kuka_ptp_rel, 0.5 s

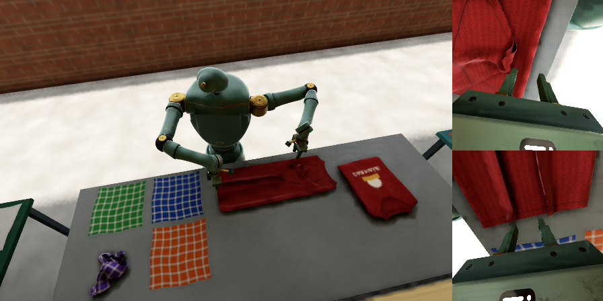R joints 102 6 -92 82 -126 107 -64, 516 26 868, 1 -1 -100, 96 28 1, 42. L joints 90 117 -83 133 121 -99 -27, 275 484 882, -1 1 -100, -96 -27 0, 42. Torso joints 220. Base. Camera 1124 187 1955, -61 -9 -78, -10 99 -4

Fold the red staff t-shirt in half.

R: PTP_REL {A1 -0.08, A2 2.35, A3 0.85, A4 3.96, A5 -0.93, A6 1.37, A7 7.27}
L: PTP_REL {A1 -0.20, A2 -7.87, A3 3.21, A4 0.13, A5 2.07, A6 -3.75, A7 3.90}
SET_torso({t1 -0.9})
